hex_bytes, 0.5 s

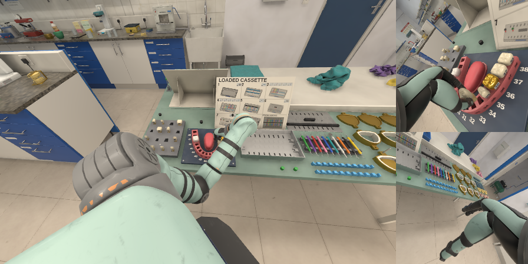R 462 389 -2, 0 100 0, 78 0 62, 81, tips 13 -10 103, 18 89 104, 3 90 105. L 78 554 439, 0 100 0, 83 0 -56, 9, tips 13 -24 104, 13 -54 105, 6 -37 53. Base. Head 52 45. Camera 1430, -4 74 68, 100 5 0

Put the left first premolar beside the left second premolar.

8048007FF8008008000008008008008008008008008008007FF7F59C68178107FFFFF7F27EF809800800800800800800800800800800800
